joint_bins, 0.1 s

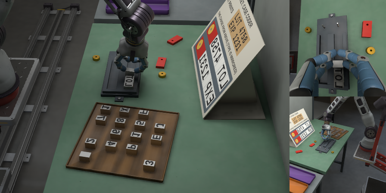R joints -1 27 119 35 48 -24, 741 117 61, -13 42 -90, 99 0 -14, 0, tips 18 -9 143, 18 7 142, -18 20 147, -18 -21 146. Torso joints 355. Camera 857 -1201 927, -4 80 -60, 100 5 -1

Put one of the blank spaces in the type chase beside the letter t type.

128 128 128 128 128 128 0 128 128 128 128 128 128 128 128 128 128 128 128 128
